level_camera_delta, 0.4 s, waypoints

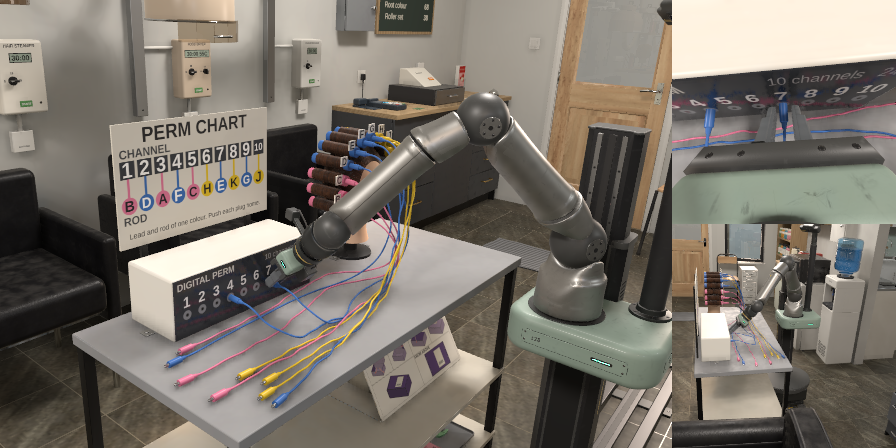R -114 564 1266, -55 71 45, 63 0 77, 22. Base. Camera 1429, 1 32 95, 100 -4 0

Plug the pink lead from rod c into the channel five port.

R532466468500492500500 B500500500
